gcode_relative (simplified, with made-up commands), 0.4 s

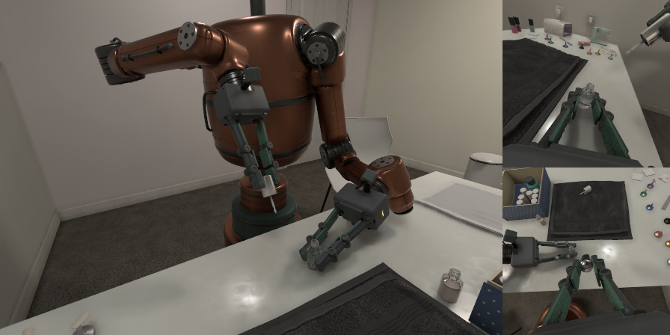R 444 315 182, 21 51 -84, 96 -24 10, 26. L 422 421 35, 89 -26 -38, -30 -95 -5, 25. Camera 798 561 367, -73 -58 -36, -61 79 -3

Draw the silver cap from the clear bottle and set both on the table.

T1 G91 G1 X50.3 Y-24.6 Z-52.7 A14.6 B-3.0 C-2.2 S0.0
T2 G91 G1 X0.5 Y0.4 Z-1.4 A-0.5 B-0.3 C0.2 S0.1
